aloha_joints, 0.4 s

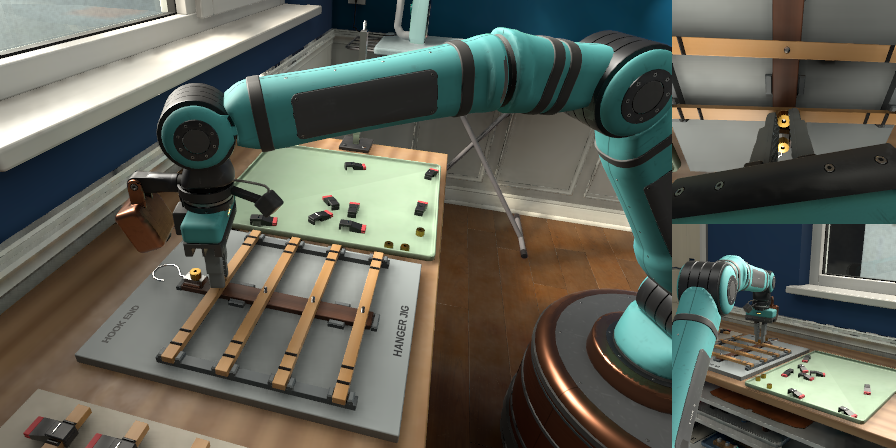R joints -18 35 64 0 81 10, 946 289 49, 0 0 -100, -14 99 0, 14. Base. Camera 738 764 467, 7 -83 -55, -99 -12 4
[-0.315, 0.614, 1.113, 0.004, 1.412, 0.174, 0.13, 0.000, 0.000, 0.000]

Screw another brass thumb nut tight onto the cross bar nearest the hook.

[-0.315, 0.612, 1.116, 0.004, 1.407, 1.179, 0.09, 0.000, 0.000, 0.000]
